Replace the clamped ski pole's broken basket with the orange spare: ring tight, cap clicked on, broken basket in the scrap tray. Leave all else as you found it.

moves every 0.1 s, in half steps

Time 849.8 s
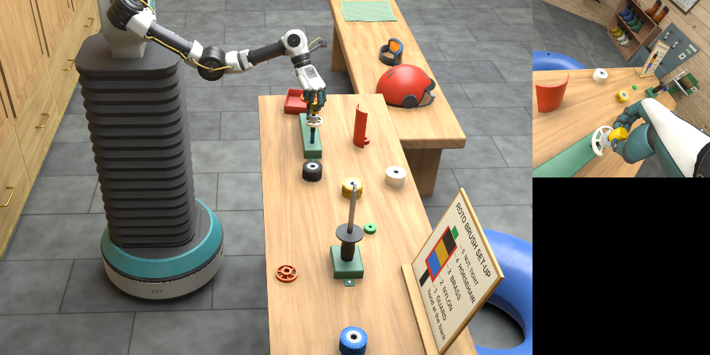C536 R536758708500600500554500416016t516531624i524561625m506563625r490540558l479539553e447737741

R496458503m500486494l500501499
R499458502
R499468502t501524491r499501499l500501499
R499478502
hold
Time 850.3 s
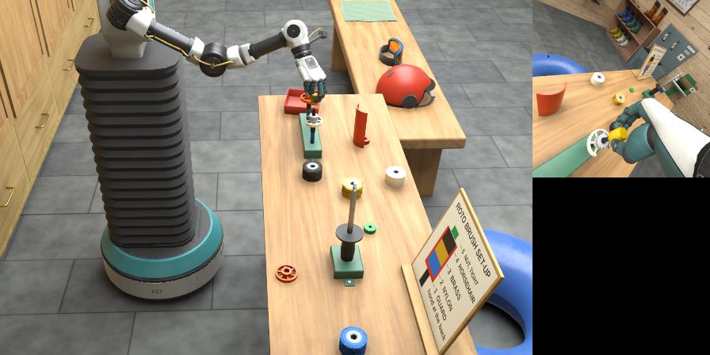C536 R536751708500600500554500416016t516531624i524561625m506563625r490541557l478541551e449734741

R496492503r500502499l500501499
hold
hold
hold
R481502497500502500500t500520493i498490496m500489495
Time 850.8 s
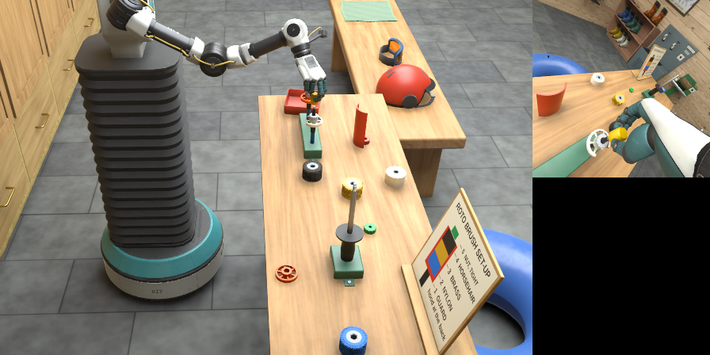C536 R536750708500600500554500416016t516531624i524561625m506563625r490543556l478542550e449733741

R464510490500506500500t500517494i498492497m500490496
R446536487500510500500t500514496i498493498m500491497
R439560490500512500500t500513496i499494498m499492497
R439584499500514500500t500512497
R448592504498516499500t500512497i499495499m500493497
